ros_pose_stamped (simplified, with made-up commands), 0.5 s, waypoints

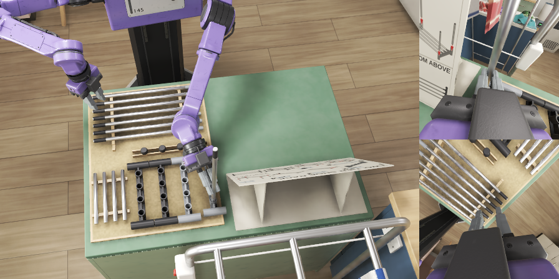R 445 -247 175, 14 15 -98, 73 -69 0, 30. L 790 43 112, 90 19 -39, 21 -98 0, 11. Base. Camera 1274 -91 1357, -46 12 -88, 23 97 1
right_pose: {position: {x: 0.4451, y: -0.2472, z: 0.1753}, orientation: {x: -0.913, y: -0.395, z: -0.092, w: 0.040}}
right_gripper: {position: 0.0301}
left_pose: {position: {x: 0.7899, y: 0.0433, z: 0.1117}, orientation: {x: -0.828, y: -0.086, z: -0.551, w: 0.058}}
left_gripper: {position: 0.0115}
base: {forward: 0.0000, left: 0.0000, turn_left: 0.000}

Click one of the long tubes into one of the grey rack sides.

right_pose: {position: {x: 0.4453, y: -0.2470, z: 0.1752}, orientation: {x: -0.913, y: -0.395, z: -0.092, w: 0.040}}
left_pose: {position: {x: 0.7900, y: 0.0439, z: 0.0953}, orientation: {x: -0.828, y: -0.086, z: -0.551, w: 0.058}}
left_gripper: {position: 0.0000}
base: {forward: 0.0002, left: 0.0000, turn_left: 0.000}
